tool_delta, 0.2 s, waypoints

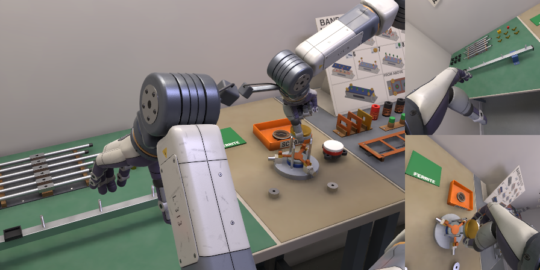R 231 557 975, 28 96 -5, 14 1 99, 29, tips 15 16 124, 15 75 125, 7 45 63, -10 42 56, -22 41 51. L -91 424 545, 0 100 0, 72 0 -70, 96, tips 15 12 123, 21 -106 124, 4 -106 125, -13 -107 122, -28 -104 102. Base. Camera 665, 0 50 86, 100 1 0

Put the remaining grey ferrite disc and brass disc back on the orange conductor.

R502501504499500500485t500511499i501490499m500500500r500500500l500500500 L500500500 B500500500
